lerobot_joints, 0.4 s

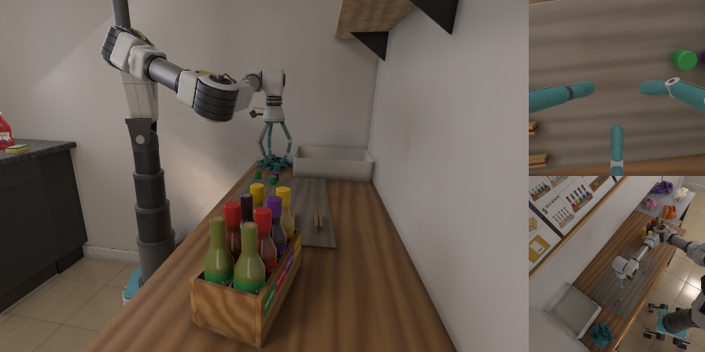R joints 62 43 -70 120 72 -100 37, 500 -147 152, 0 0 -100, 82 57 0, 56, tips 0 -34 200, 30 17 199, -29 17 199. Torso joints 486. Base. Camera 301 -1200 427, 15 94 -30, 99 -15 1
{"j1.pos": 62.2, "j2.pos": 43.3, "j3.pos": -70.1, "j4.pos": 119.7, "j5.pos": 72.2, "j6.pos": -99.8, "j7.pos": 36.8, "grip.pos": 32, "thumb_x.pos": 0.0, "thumb_y.pos": -34.5, "thumb_z.pos": 199.5, "index_x.pos": 29.7, "index_y.pos": 17.1, "index_z.pos": 199.2, "middle_x.pos": -29.5, "middle_y.pos": 17.2, "middle_z.pos": 199.4, "t1.pos": 486.1, "forward.pos": 0.0, "left.pos": 0.0, "turn_left.pos": 0.0}

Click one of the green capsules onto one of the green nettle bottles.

{"j1.pos": 61.6, "j2.pos": 28.9, "j3.pos": -75.6, "j4.pos": 109.1, "j5.pos": 66.2, "j6.pos": -97.8, "j7.pos": 33.9, "grip.pos": 32, "thumb_x.pos": 0.0, "thumb_y.pos": -34.4, "thumb_z.pos": 199.6, "index_x.pos": 29.9, "index_y.pos": 17.2, "index_z.pos": 199.1, "middle_x.pos": -29.3, "middle_y.pos": 17.3, "middle_z.pos": 199.3, "t1.pos": 486.1, "forward.pos": 0.0, "left.pos": -0.1, "turn_left.pos": 0.0}
